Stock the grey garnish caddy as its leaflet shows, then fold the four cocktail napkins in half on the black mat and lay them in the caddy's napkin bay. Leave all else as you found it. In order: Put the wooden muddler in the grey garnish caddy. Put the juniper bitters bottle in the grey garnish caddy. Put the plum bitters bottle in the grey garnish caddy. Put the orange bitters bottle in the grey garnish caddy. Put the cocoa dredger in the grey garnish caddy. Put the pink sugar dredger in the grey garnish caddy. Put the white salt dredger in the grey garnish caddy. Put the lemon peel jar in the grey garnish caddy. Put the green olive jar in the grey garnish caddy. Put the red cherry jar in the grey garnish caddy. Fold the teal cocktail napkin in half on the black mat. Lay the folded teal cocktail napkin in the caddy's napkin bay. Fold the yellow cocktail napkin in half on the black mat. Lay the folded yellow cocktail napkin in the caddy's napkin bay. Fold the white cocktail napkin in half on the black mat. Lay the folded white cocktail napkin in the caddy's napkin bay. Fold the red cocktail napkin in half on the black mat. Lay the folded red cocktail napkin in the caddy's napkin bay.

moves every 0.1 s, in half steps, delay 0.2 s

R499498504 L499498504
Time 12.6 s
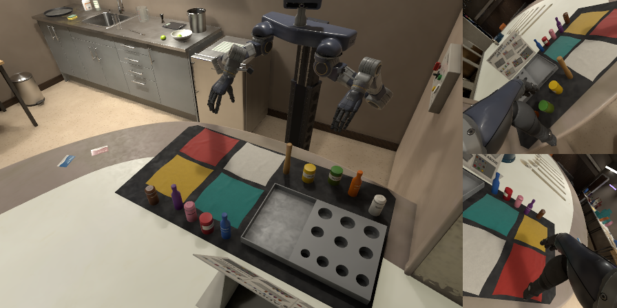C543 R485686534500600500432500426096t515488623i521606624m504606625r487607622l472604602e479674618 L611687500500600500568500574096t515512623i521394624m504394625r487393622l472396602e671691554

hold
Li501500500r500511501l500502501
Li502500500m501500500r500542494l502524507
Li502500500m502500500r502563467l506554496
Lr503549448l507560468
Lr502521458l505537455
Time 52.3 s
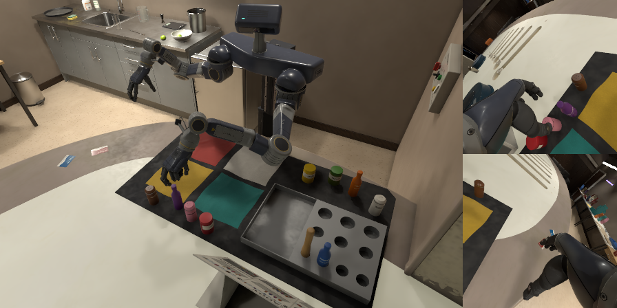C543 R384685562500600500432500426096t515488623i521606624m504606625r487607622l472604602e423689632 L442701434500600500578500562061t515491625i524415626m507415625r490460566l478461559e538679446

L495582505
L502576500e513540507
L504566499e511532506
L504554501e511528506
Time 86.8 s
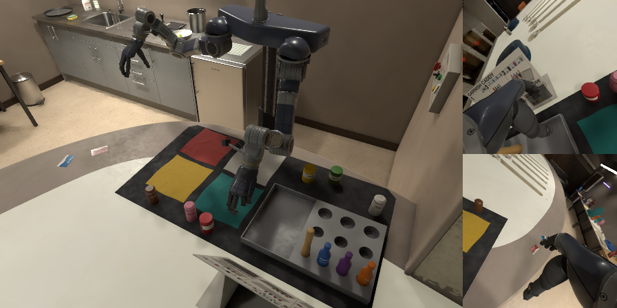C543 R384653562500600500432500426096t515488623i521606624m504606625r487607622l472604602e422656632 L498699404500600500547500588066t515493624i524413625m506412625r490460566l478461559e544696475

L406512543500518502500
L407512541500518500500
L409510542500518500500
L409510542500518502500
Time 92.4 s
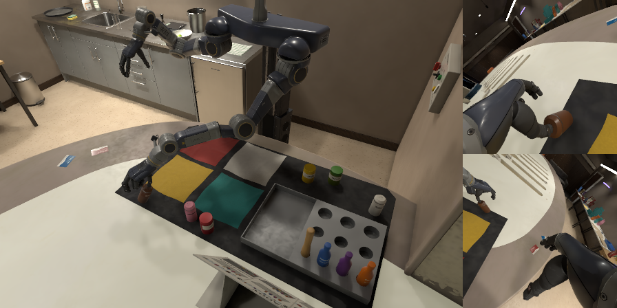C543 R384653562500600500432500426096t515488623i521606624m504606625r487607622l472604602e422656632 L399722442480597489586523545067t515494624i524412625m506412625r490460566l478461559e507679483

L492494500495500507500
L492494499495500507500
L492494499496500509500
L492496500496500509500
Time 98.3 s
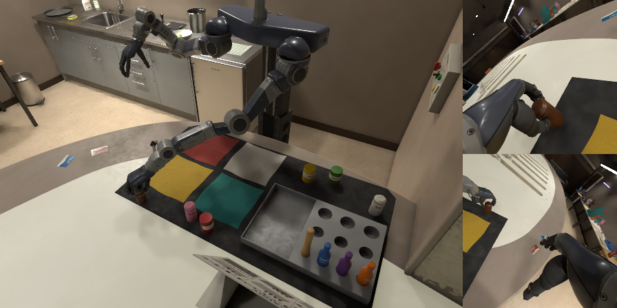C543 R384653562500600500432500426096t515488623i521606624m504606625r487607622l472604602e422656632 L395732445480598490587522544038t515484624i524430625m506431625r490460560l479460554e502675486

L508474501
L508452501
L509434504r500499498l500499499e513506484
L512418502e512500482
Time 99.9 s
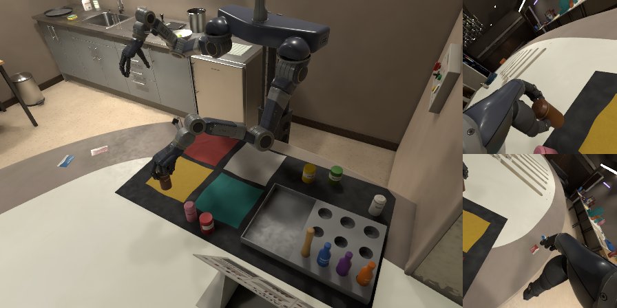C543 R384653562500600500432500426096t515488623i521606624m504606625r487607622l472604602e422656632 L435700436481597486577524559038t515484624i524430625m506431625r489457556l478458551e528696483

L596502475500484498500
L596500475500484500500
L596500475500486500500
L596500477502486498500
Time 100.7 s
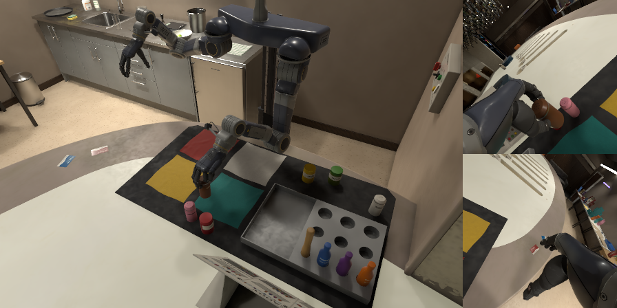C543 R384653562500600500432500426096t515488623i521606624m504606625r487607622l472604602e422656632 L472701427485597482564523574038t515484624i524430625m506431625r489457556l478458551e544705491

L596500477500486498500
L594500477500486500500
L594500477500486500500
L594500479500486500500
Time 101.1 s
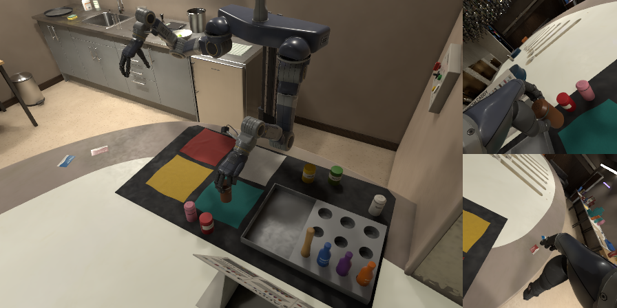C543 R384653562500600500432500426096t515488623i521606624m504606625r487607622l472604602e422656632 L495701421487597480554523581038t515484624i524430625m506431625r489457556l478458551e551708498

L594498477500486500500
L594500477500486500500
L594498477500486500500
L594500479500486500500
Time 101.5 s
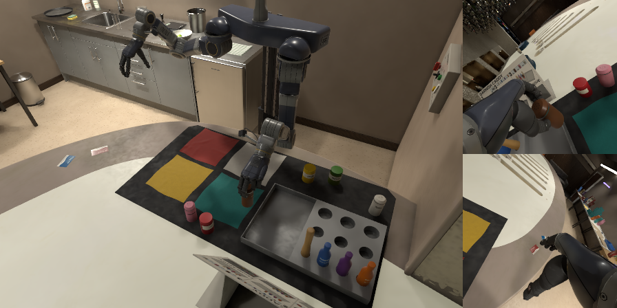C543 R384653562500600500432500426096t515488623i521606624m504606625r487607622l472604602e422656632 L513701416489597479547524585038t515484624i524430625m506431625r489457556l478458551e554709501

L594500479500486500500
L594500479500486498500
L594498477500486498500
L594498477500486500500e515496485
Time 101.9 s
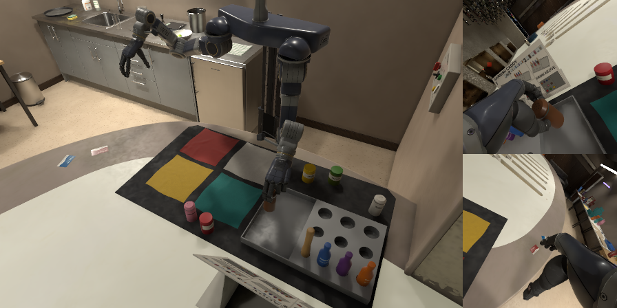C543 R384653562500600500432500426096t515488623i521606624m504606625r487607622l472604602e422656632 L533701411491597478537524590038t515484624i524430625m506431625r489457556l478458551e556709501

L594498477500486500500
L594500479500486500500
L592500479500484500500
L592502479500484500500
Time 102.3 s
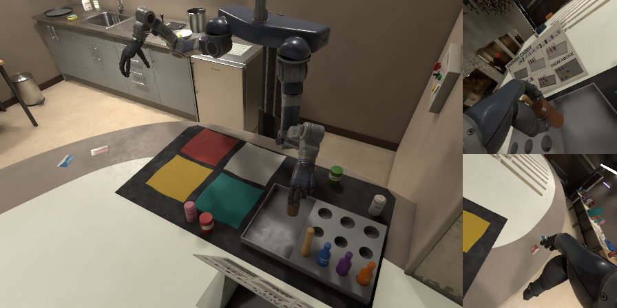C543 R384653562500600500432500426096t515488623i521606624m504606625r487607622l472604602e422656632 L556701405494597478527523594038t515484624i524430625m506431625r489457556l478458551e559708497

L587508480498486500500t500481497
L570528485498488500500
L542554492
L519566497
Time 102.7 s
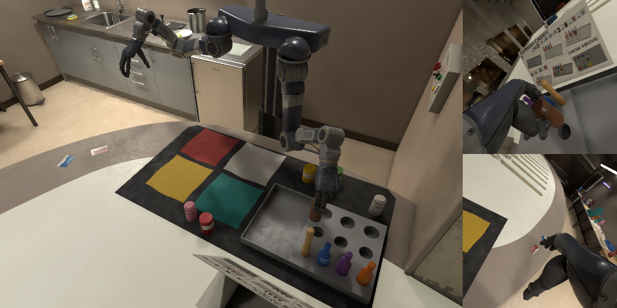C543 R384653562500600500432500426096t515488623i521606624m504606625r487607622l472604602e422656632 L572703401496597477518524596038t515484624i524430625m506431625r489457556l478458551e561707494

L506560501
L502548502
L500536502
L502522502
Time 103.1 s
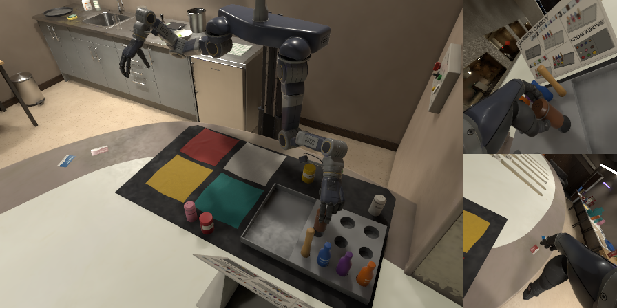C543 R384653562500600500432500426096t515488623i521606624m504606625r487607622l472604602e422656632 L576716400496597477516524596038t514484624i524430625m506431625r489457556l478458551e561709499

hold
hold
hold
hold
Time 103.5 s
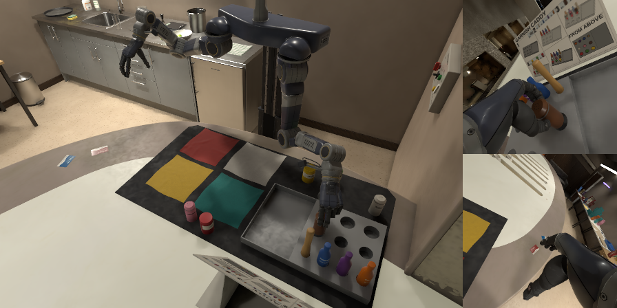C543 R384653562500600500432500426096t515488623i521606624m504606625r487607622l472604602e422656632 L576721400496597476516524596038t514484624i524430625m506431625r489457556l478458551e560709502

L500498502
hold
L500500502
hold
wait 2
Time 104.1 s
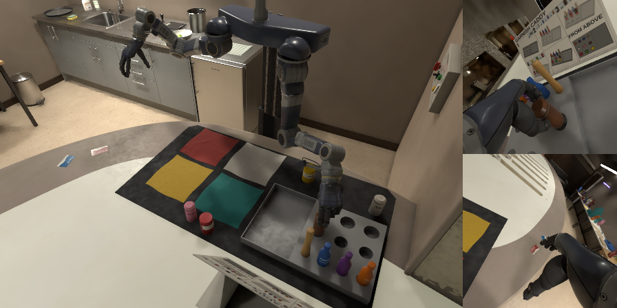C543 R384653562500600500432500426096t515488623i521606624m504606625r487607622l472604602e422656632 L576721400496597476516524596038t514484624i524430625m506431625r489457556l478458551e560709502

L500498502
L500500502
L500504502
L500508502
L502510502
L502510502
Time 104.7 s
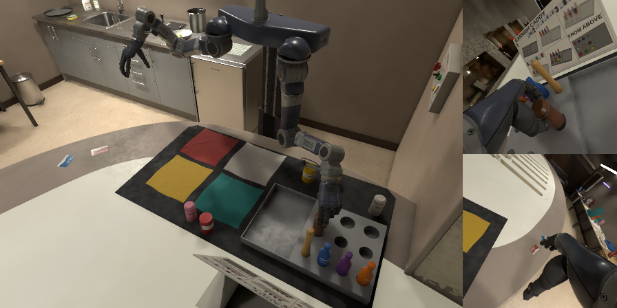C543 R384653562500600500432500426096t515488623i521606624m504606625r487607622l472604602e422656632 L575721400496597477516524596038t514484624i524430625m506431625r489457556l478458551e560709502

L502510500
L502510500
L502510502
L502510502
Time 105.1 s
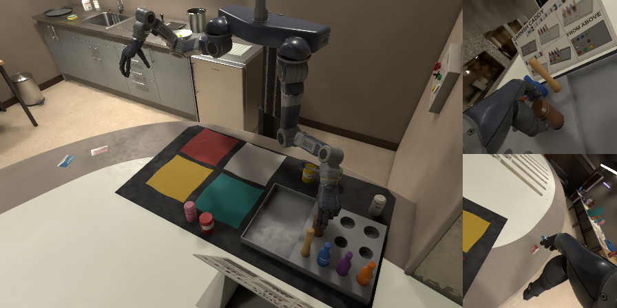C543 R384653562500600500432500426096t515488623i521606624m504606625r487607622l472604602e422656632 L575724400496597477516524596038t514484624i524430625m506431625r489457556l478458551e560710503

L502510502
L502510502
L502510500
L502508500
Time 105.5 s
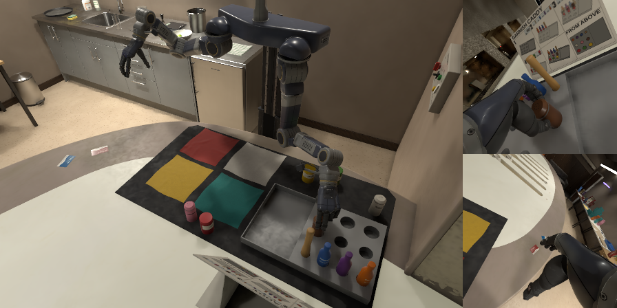C543 R384653562500600500432500426096t515488623i521606624m504606625r487607622l472604602e422656632 L575727400496597477516524596038t514484624i524430625m506431625r489457556l478458551e559710505

L502508502
L504510503t502481497i499509498m500508498
L504510501
L502510500
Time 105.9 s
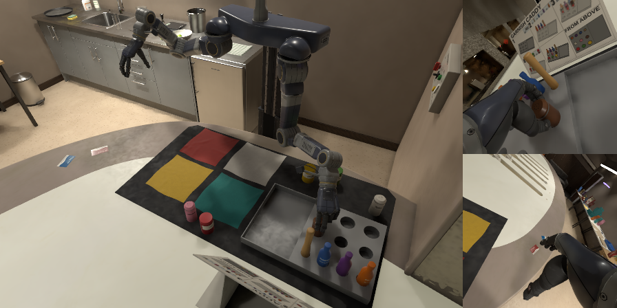C543 R384653562500600500432500426096t515488623i521606624m504606625r487607622l472604602e422656632 L575729400496597477516524596038t514484624i524430625m506431625r489457556l478458551e559710505

L502508502
L502510502
L502510502
L502498502
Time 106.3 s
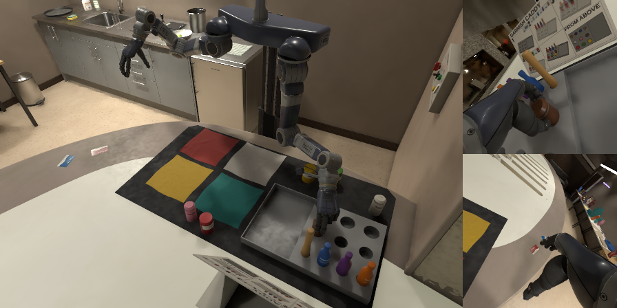C543 R384653562500600500432500426096t515488623i521606624m504606625r487607622l472604602e422656632 L575730400497597476516524596038t515483624i524430625m506431625r489457556l478458551e559710505

hold
hold
hold
hold
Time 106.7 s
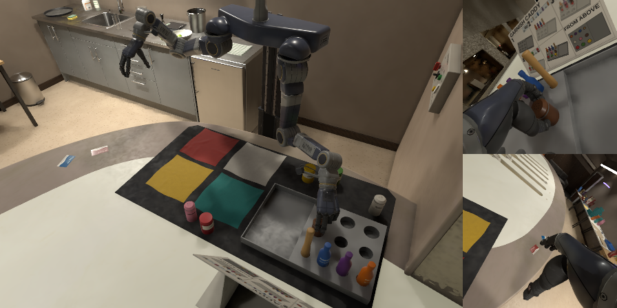C543 R384653562500600500432500426096t515488623i521606624m504606625r487607622l472604602e422656632 L575730400497597477516524596038t515483624i524430625m506431626r489457556l478458551e559710505

hold
Lt501490499i499505499m500505499
Lt500499500i500501500m500501500
Lt500501500i500499500m500499500
Lt500502500i500497500m500497500
Lt500503500i500496500m500496500
Lt500506500i500491500m500490500r500501502l500500501
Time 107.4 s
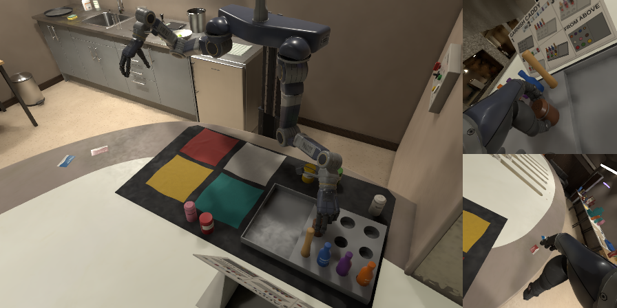C543 R384653562500600500432500426096t515488623i521606624m504606625r487607622l472604602e422656632 L575730400496597476516524596041t515485625i524429625m506429626r489457556l478458551e559710505

Lt500510500i500487500m500486500r500502504
Lt500506500m500489499r501503505l501502505
Lt500502500r500501506l501501503
Ll501503504
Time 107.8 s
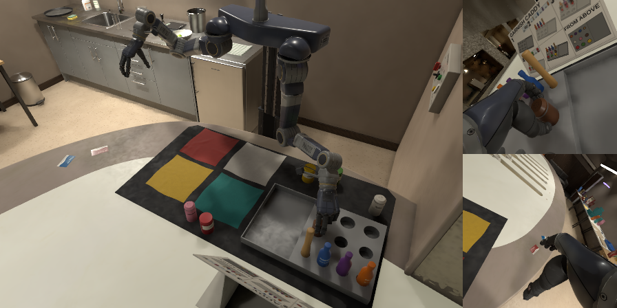C543 R384653562500600500432500426096t515488623i521606624m504606625r487607622l472604602e422656632 L575730400496597477516524596061t515493625i524417625m506417626r490459559l478459552e559710505

Lr500500504l501502503
Lr500500502
Lr500500502
Ll500499501
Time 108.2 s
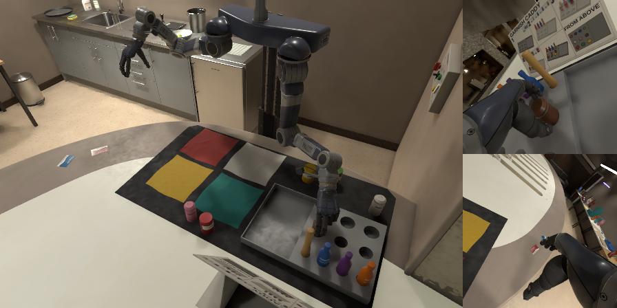C543 R384653562500600500432500426096t515488623i521606624m504606625r487607622l472604602e422656632 L575730400496597476516524596065t515493625i524414625m506413625r490460565l479462558e559710505

hold
L502494500t500504500i500495500m500496500l500499501
L502478500
L502456500
L502436500
L502424502
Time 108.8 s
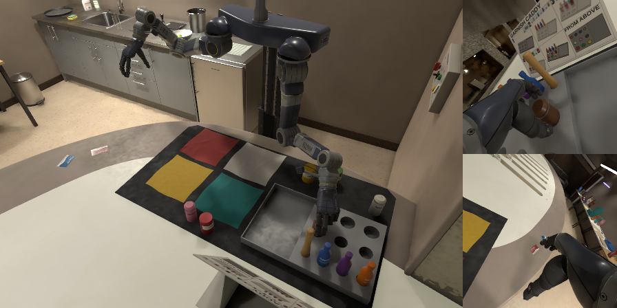C543 R384653562500600500432500426096t515488623i521606624m504606625r487607622l472604602e422656632 L575728400496597476516524596071t515496625i524410625m506410625r490459566l479461559e559710505

L502420502
L489428502502502500500
L466444506502506498500
L441464511504510499500
